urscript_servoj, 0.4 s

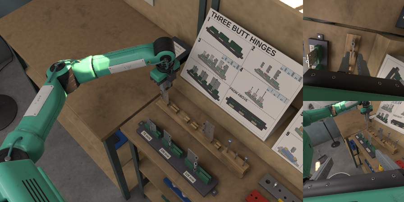R joints 14 46 25 137 -63 86 -17, 374 -251 315, 22 90 -38, 96 -26 -5, 110. L joints 75 42 -65 81 -104 102 128, 684 309 134, 0 0 -100, 100 5 0, 20. Torso joints 635. Base. Camera 174 -311 1227, 32 46 -83, 77 -64 -5
servoj([0.2430, 0.8011, 0.4420, 2.3949, -1.1082, 1.5095, -0.2919]) # right
rq_move(0) # right
servoj([1.3038, 0.7261, -1.1394, 1.4119, -1.8182, 1.7806, 2.2317]) # left
rq_move(210) # left
set_torso([0.635])
set_base([0.000, 0.000, 0.0000])

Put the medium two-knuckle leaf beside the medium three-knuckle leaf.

servoj([1.2909, 0.7262, -1.1436, 1.4097, -1.8250, 1.7656, 2.2288]) # left
set_base([0.000, 0.000, -0.0002])
